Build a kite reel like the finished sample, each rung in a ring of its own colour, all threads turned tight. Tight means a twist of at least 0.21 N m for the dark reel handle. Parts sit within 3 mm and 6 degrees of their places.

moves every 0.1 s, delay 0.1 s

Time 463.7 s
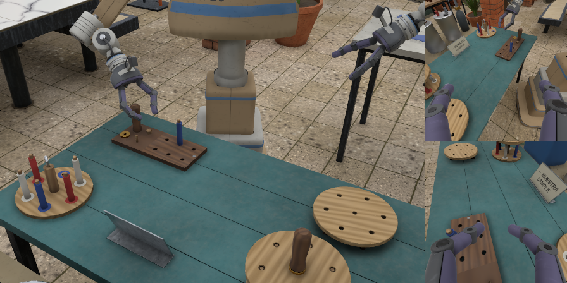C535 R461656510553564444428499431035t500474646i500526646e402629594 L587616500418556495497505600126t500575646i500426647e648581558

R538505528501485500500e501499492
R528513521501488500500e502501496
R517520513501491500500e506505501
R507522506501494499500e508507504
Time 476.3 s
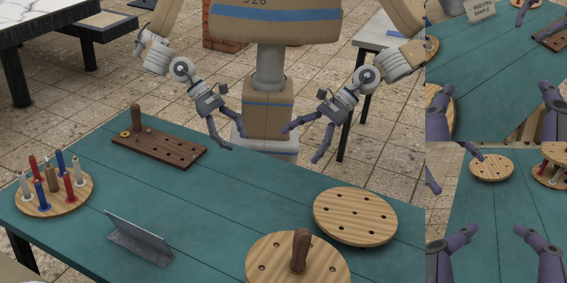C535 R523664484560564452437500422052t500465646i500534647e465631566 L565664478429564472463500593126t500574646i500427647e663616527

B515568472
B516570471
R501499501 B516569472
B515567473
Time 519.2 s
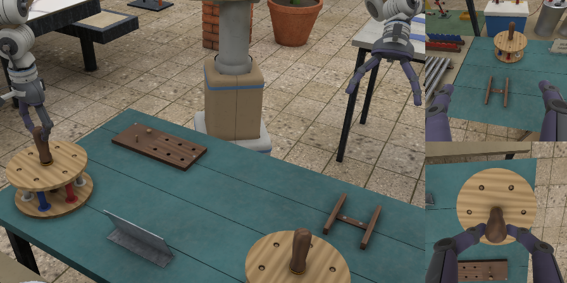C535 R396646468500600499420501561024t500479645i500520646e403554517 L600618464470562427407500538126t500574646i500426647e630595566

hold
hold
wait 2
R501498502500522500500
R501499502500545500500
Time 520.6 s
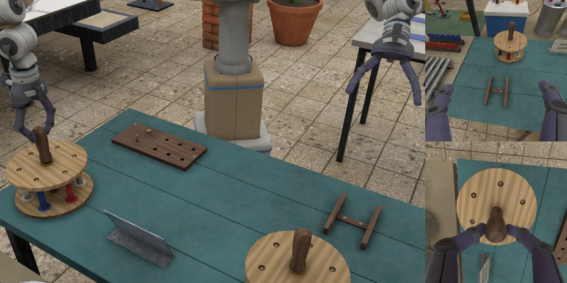C535 R397647468498600500566501575024t500479645i500520646e405559516 L600618464470562427407500538126t500574646i500426647e630595566

R502499500499554500500
R502499500500553500500
R501499500500555500500
R501499500499554500500
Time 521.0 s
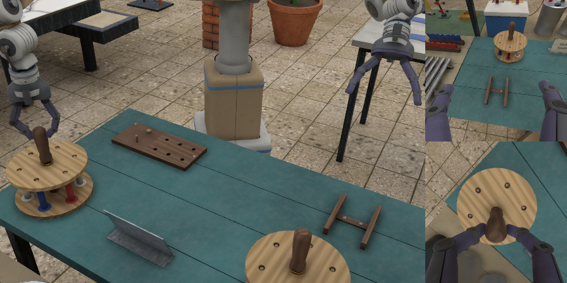C535 R397647467499600501600501504024t500479645i500520646e407560515 L600618464470562427407500538126t500574646i500426647e630595566

R501499500499554500500
R500499500499553500500
R500499500500554500500
R500499500500555500500
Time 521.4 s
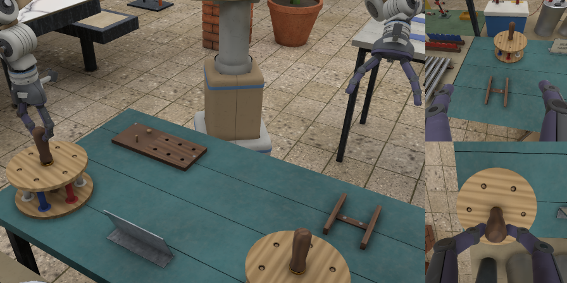C535 R397647467500600501571501430024t500479645i500520646e408561515 L600618464470562427407500538126t500574646i500426647e630595566

R499499500499553500500
R499499501499555500500
R499499502500555500500
R499499502500554500500
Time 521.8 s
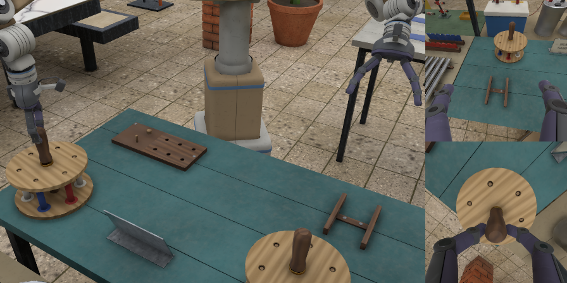C535 R397647467501600501498501400024t500479645i500520646e408562515 L600618464470562427407500538126t500574646i500426647e630595566

R499499502500554500500
R499499503500554501500
R499499503500555501500
R499499503500555500500
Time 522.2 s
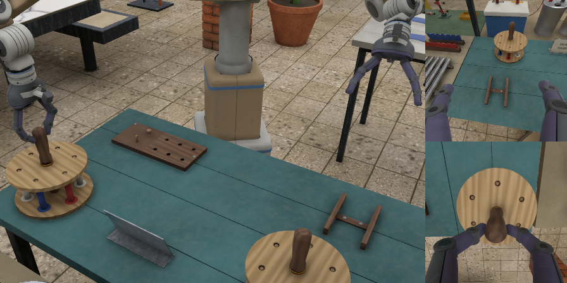C535 R397647467501600501426501433024t500479645i500520646e408564517 L600618464470562427407500538126t500574646i500426647e630595566

R499499504499554500500
R500499504500551500500
R500499504500532500500
R500499503500511500500
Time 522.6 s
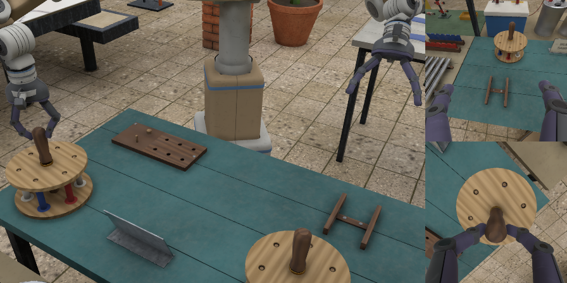C535 R396647467502600499400502501024t500479645i500520646e407567519 L600618464470562427407500538126t500574646i500426647e630595566

hold
hold
R501498502500500500500
hold
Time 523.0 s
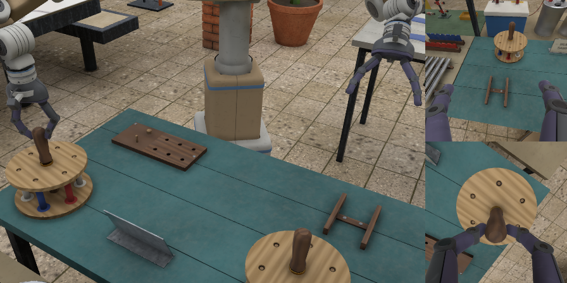C535 R396647467501600499400501506024t500479645i500520646e407566519 L600618464470562427407500538126t500574646i500426647e630595566

hold
hold
R501498502
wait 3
Rt500522491i500469486
R501499503500499500500t500511497i500484495
R501499503500497500500t500499500i500500501
R501498502500495501500t500498500i500502500
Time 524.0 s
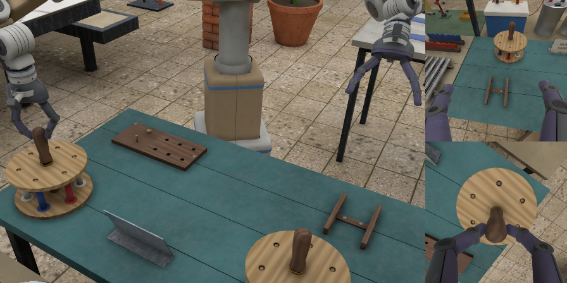C535 R396647467501600499400501505025t500478646i500520646e407566518 L600618464470562427407500538126t500574646i500426647e630595566

R502497502500490502500t500496500i500504500
R502497502500472501500
R501498501500455500500
R501498501500447500500i500502500
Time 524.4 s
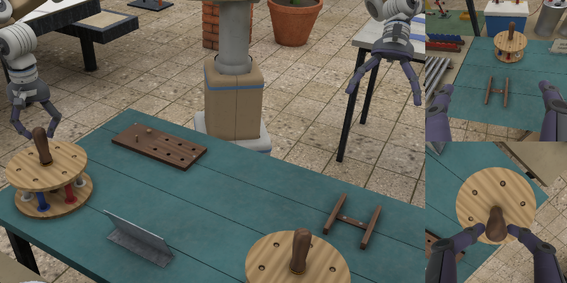C535 R397646467500600500403500475033t500474646i500524647e407566518 L600618464470562427407500538126t500574646i500426647e630595566

R501498502500445500500t500499500i500502500
R501497502500446500500i500502500
R501498502500446500500t500499500
R501498502500446500500t500499500
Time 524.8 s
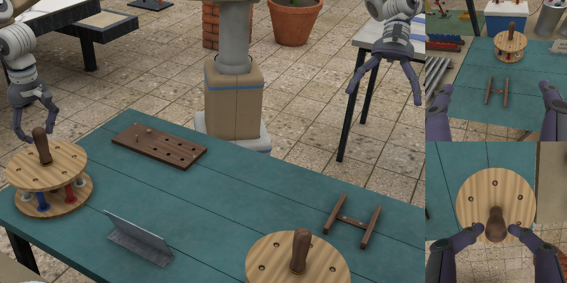C535 R396646467500600500453500412036t500474646i500526647e407564517 L600618464470562427407500538126t500574646i500426647e630595566

R501498502500447500500
R501498502500445500500
R501498502500446500500
R501498502500446500500
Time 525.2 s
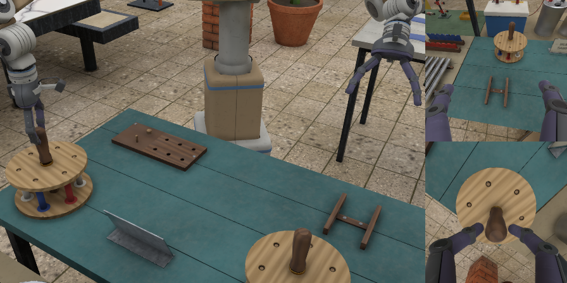C535 R396647467500600500532500405037t500473646i500526647e406562517 L600618464470562427407500538126t500574646i500426647e630595566

R502498502500446500500
R502498502500445500500
R501498502500445500500
R501498502500446500500
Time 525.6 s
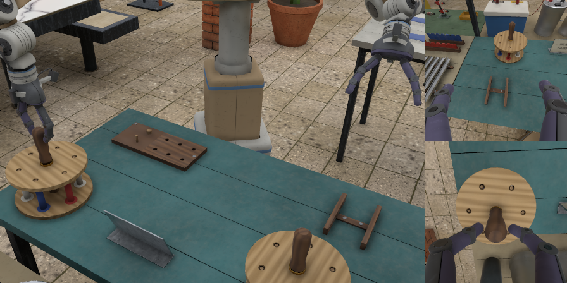C535 R397647467500600500591500458037t500473646i500527647e406561516 L600618464470562427407500538126t500574646i500426647e630595566

R501497502500446500500
R501498502500445500500
R501498502499445500500
R501498501499446500500
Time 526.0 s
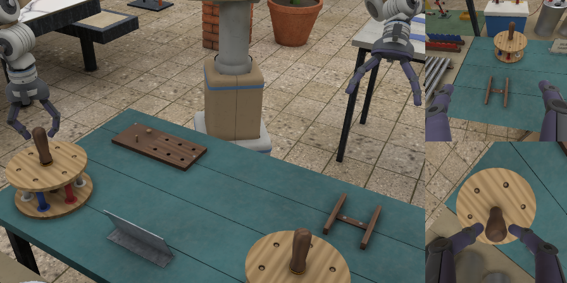C535 R396647467500600500592500538037t500473646i500527647e405559516 L600618464470562427407500538126t500574646i500426647e630595566

R501498502500446500500
R501498502500446500500
R502498502500445500500
R501498502500445500500
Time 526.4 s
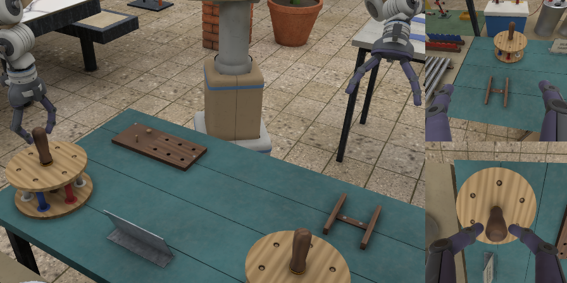C535 R396647467500600500535500594037t500473646i500527647e405557515 L600618464470562427407500538126t500574646i500426647e630595566

R501498502500446500500
R501498502499446500500
R501498502499446500500
R501498502500445500500
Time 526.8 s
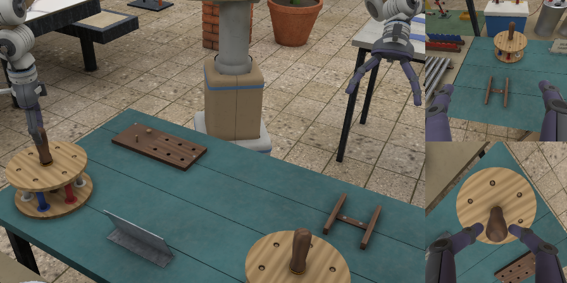C535 R396646467500600500456500590037t500473646i500527647e404555515 L600618464470562427407500538126t500574646i500426647e630595566

R501498502500449500500
R501498502500468500500
R501498502
hold
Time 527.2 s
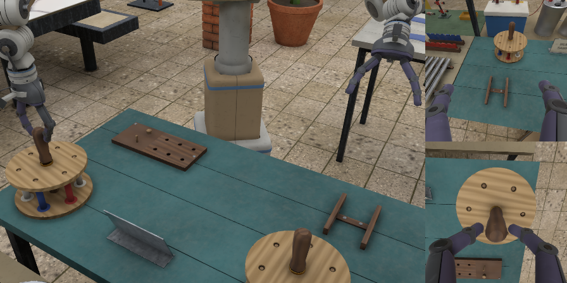C535 R396646467500600500413500550037t500473646i500527647e405553515 L600618464470562427407500538126t500574646i500426647e630595566

hold
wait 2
R502497503
hold
R501498503
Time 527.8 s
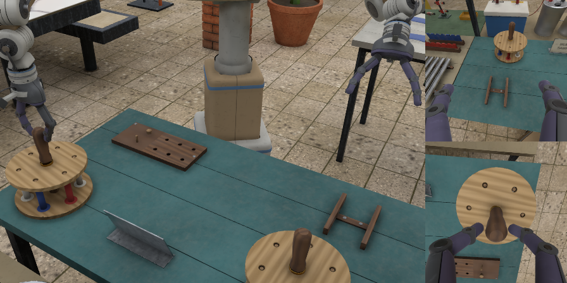C535 R397646467500600500414500550037t500473646i500527647e404553515 L600618464470562427407500538126t500574646i500426647e630595566

hold
hold
Rt500504500i500495500
R501498501499501500500
R500498500499502500500t500504500i500495500
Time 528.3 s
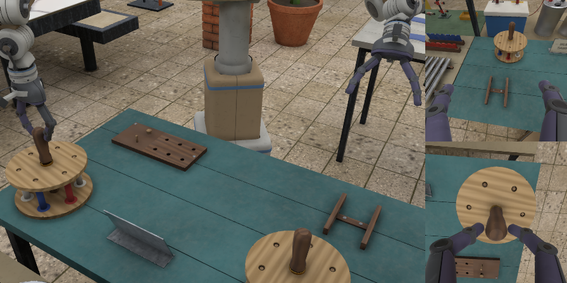C535 R397646467500600500414500551032t500476646i500524647e404553515 L600618464470562427407500538126t500574646i500426647e630595566

R500498501500506500500t500504500i500495500
R501498501500511500500t500504500i500499500
R501499502500521500500t500504499i500493498
R501499502500532500500t500512496i500480492
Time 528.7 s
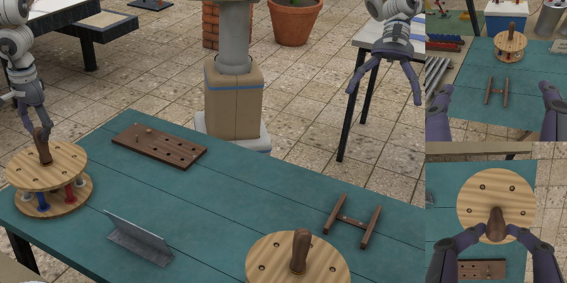C535 R396646467500600500425500566028t500478646i500522647e404554515 L600618464470562427407500538126t500574646i500426647e630595566

R501499502500542500500t500520492i500468485
R501499502500548500500t500522490i500466483
R501499502500551500500t500523490i500465483
R502500502500552500500i500466483
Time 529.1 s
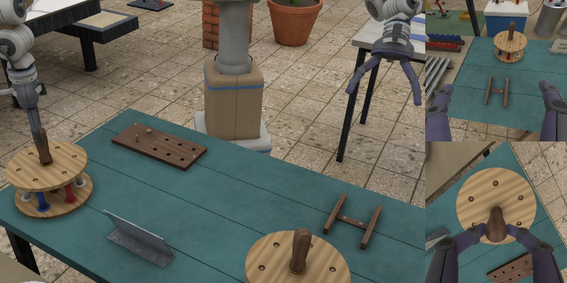C535 R396647467500600500484500599024t500480645i500520646e405556515 L600618464470562427407500538126t500574646i500426647e630595566

R502500502500552500500t500522490
R501500502500553500500
R501500502500553500500
R502500502500553500500
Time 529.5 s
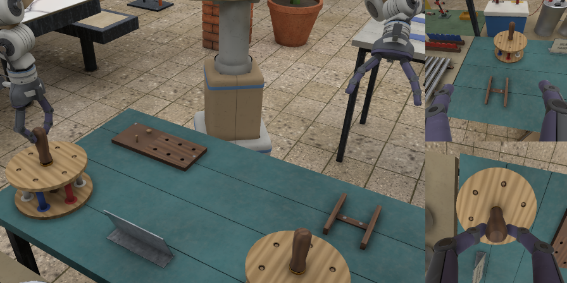C535 R396647467500600500558500581024t500480645i500520646e405558516 L600618464470562427407500538126t500574646i500426647e630595566

R502500502500553500500
R501500501500552500500
R501501501500552500500
R502500501500552500500
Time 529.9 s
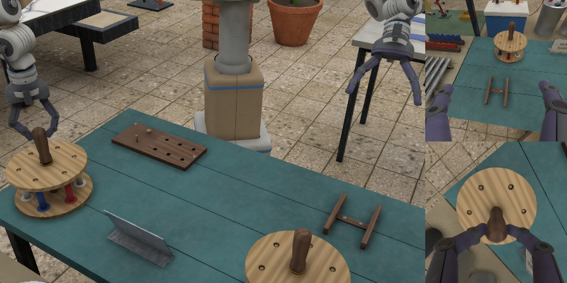C535 R396647467500600500599500516024t500480645i500520646e406560516 L600618464470562427407500538126t500574646i500426647e630595566

R502500501500552500500
R501500501500551500500
R501500501499552500500
R501500501499551500500
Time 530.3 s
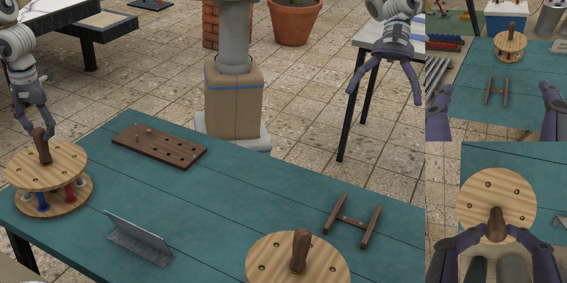C535 R396647467500600500582500442024t500480645i500520646e407561516 L600618464470562427407500538126t500574646i500426647e630595566

R501500501500552500500
R501500501500553500500
R501499501499552500500
R501499501499552500500
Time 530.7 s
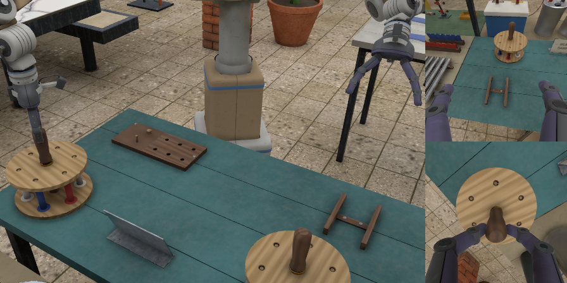C535 R397647467500600500517500402024t500480645i500520646e407563517 L600618464470562427407500538126t500574646i500426647e630595566

R501500501500552500500
R501499501500552500500
R501499501499552500500
R501499501499552500500
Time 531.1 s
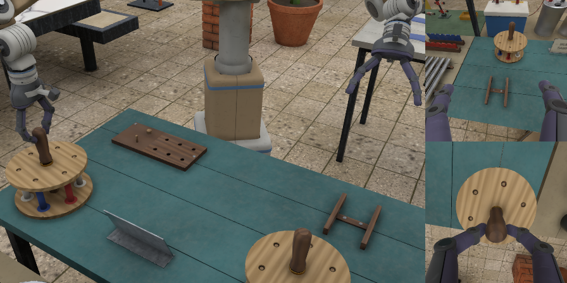C535 R397647467500600500443500418024t500480645i500520646e407564517 L600618464470562427407500538126t500574646i500426647e630595566

R501499502500552500500
R501499502500552500500
R501500501500553500500
R501500502500549500500
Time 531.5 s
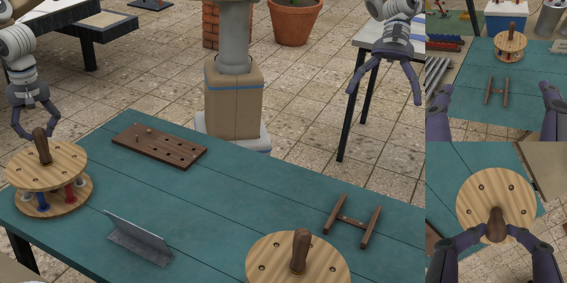C535 R397647467500600500402500481024t500480645i500520646e408566517 L600618464470562427407500538126t500574646i500426647e630595566

R501499502500531500500
R501500502500511500500
hold
hold
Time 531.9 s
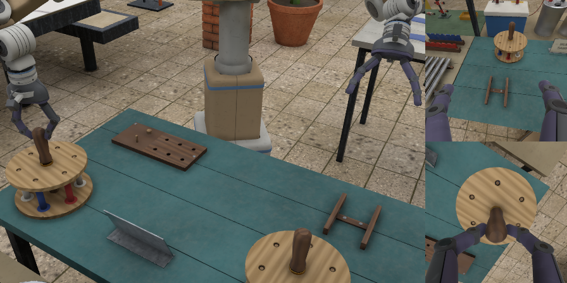C535 R396647467500600500401500510024t500480645i500520646e408566518 L600618464470562427407500538126t500574646i500426647e630595566

R501498502500500500500
hold
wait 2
R501499502499498500500t500519492i500470487
R501499502499496500500t500508497i500487496
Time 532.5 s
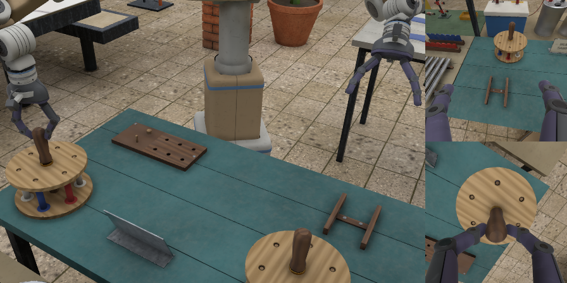C535 R396647467500600500400500510024t500480645i500520646e408566518 L600618464470562427407500538126t500574646i500426647e630595566

R501498501500494500500t500499500i500501500
R501497501500489501500t500497500i500503500
R502497501500473501500t500496500i500504500
R501498502500456500500i500503500
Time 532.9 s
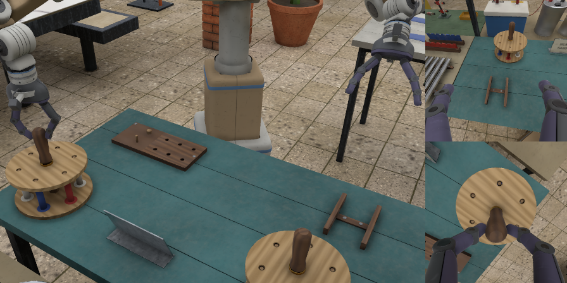C535 R396647467500600500400500495030t500477645i500523646e408566518 L600618464470562427407500538126t500574646i500426647e630595566

R501498502500446500500
R501498502500446500500t500499500i500502500
R501497502500445500500t500499500
R501498502500445500500
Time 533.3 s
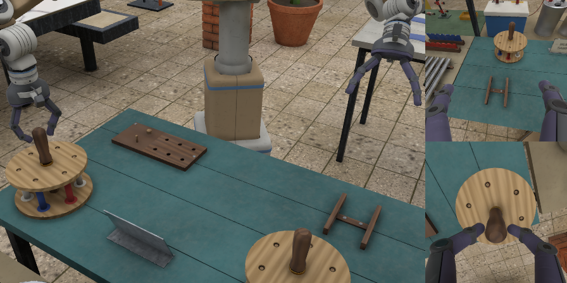C535 R397647467500600500433500426035t500474645i500526646e407564517 L600618464470562427407500538126t500574646i500426647e630595566

R501498502500445500500t500499501i500501500
R501498502500445500500t500499501
R501498502500445500500
R501498502500445500500
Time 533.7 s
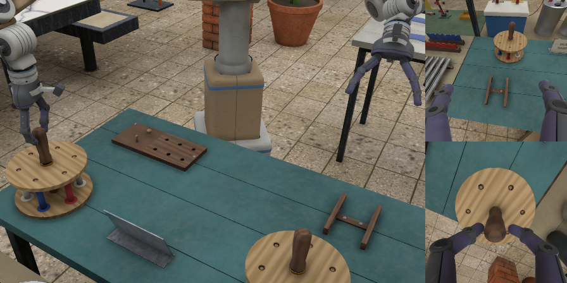C535 R397647467500600500509500400037t500473646i500527646e407563517 L600618464470562427407500538126t500574646i500426647e630595566

R501498502500446500500
R501498502500446500500
R501498502500446500500
R501498502500446500500
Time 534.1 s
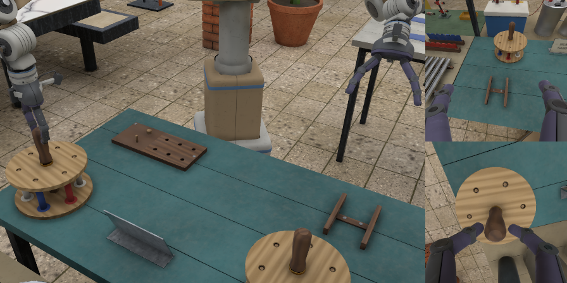C535 R397647467500600500579500439037t500473646i500527646e406561516 L600618464470562427407500538126t500574646i500426647e630595566

R501498502500445500500
R501498502500445500500
R501498502500445501500
R501498502500445501500
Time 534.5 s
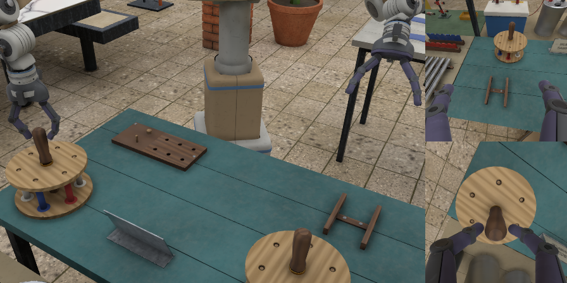C535 R397647467500600500599500516037t500473646i500527646e406559516 L600618464470562427407500538126t500574646i500426647e630595566

R501497502500444500500
R501498502500446500500
R502498502500445500500
R502498502500444500500
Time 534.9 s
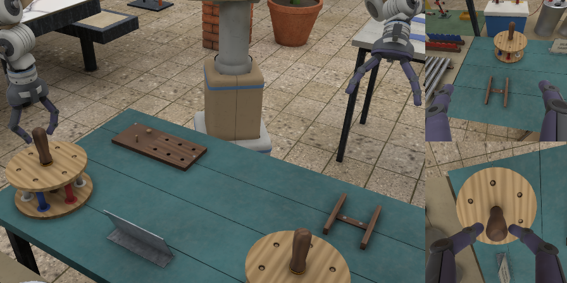C535 R396647467500600500556500583037t500473646i500527646e406558515 L600618464470562427407500538126t500574646i500426647e630595566

R501498502500445500500
R500498502500446500500
R501498502499445500500
R501498502500445500500
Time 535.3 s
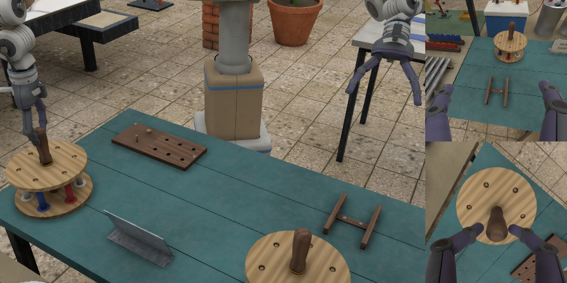C535 R397647467500600500477500597037t500473646i500527646e405555515 L600618464470562427407500538126t500574646i500426647e630595566

R501498502500444500500
R501498501500449500500
R501498502500468500500
R502498502500488500500
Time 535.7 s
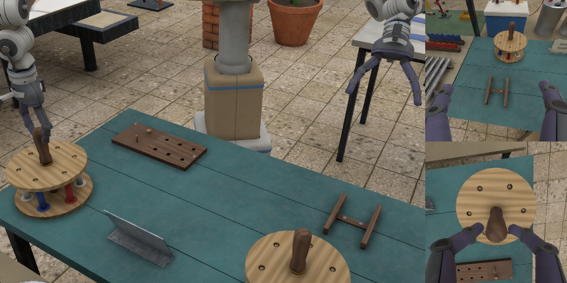C535 R396647467500600500416500555037t500473646i500527646e405554514 L600618464470562427407500538126t500574646i500426647e630595566

hold
hold
Rt500506500i500495500
R501498502500501500500
R501498502500503500500t500506500
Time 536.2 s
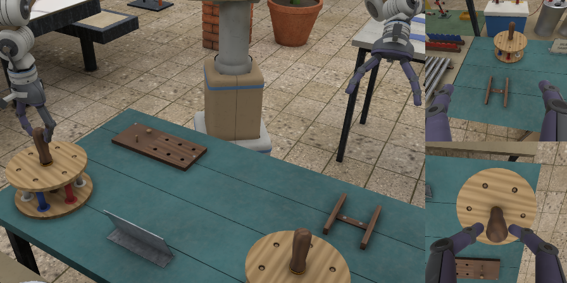C535 R397647467500600500414500551033t500476646i500525646e405553514 L600618464470562427407500538126t500574646i500426647e630595566

R501498502499506500500t500506500i500495500
R501499502499511500500t500502499i500498499
R501499502500522500500t500509496i500485495
R501500502500533500500t500518492i500473488
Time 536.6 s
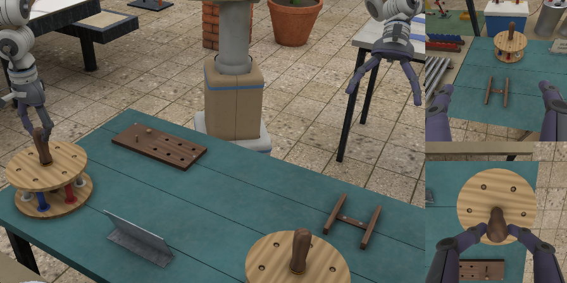C535 R397647467500600499422500562028t500479646i500523647e405554515 L600618464470562427407500538126t500574646i500426647e630595566

R501500502500542500500t500523489i500465483
R501499502500548500500i500466484
R501500502500550500500t500522490
R502500502500551500500
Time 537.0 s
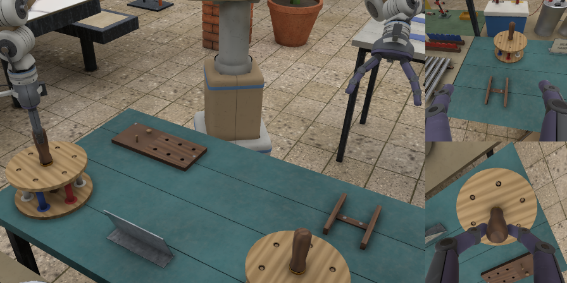C535 R396647467500600500475500597024t500481645i500522646e405556515 L600618464470562427407500538126t500574646i500426647e630595566

R502500502500553500500
R502499502500553500500
R502500502499553500500
R503500502499552500500
